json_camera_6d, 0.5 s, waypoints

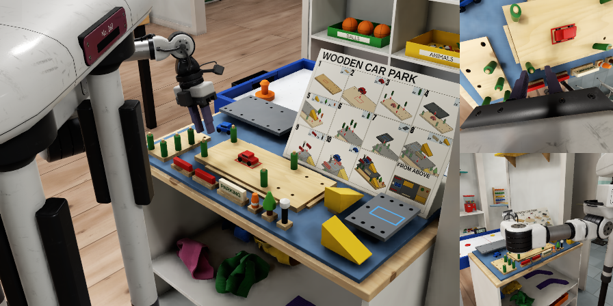R -65 -65 1451, 25 91 32, 67 7 -74, 34. Base. Camera 757, -4 -87 -49
{"arm": {"position": [-0.065, -0.065, 1.451], "rotation": [0.694, -0.405, 0.595, 0.674, 0.074, -0.735], "gripper": 0.034}, "base": [0.000, 0.000, 0.000]}

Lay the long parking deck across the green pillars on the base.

{"arm": {"position": [-0.034, -0.094, 1.486], "rotation": [0.608, -0.453, 0.652, 0.463, -0.465, -0.755], "gripper": 0.057}, "base": [0.000, 0.000, 0.000]}
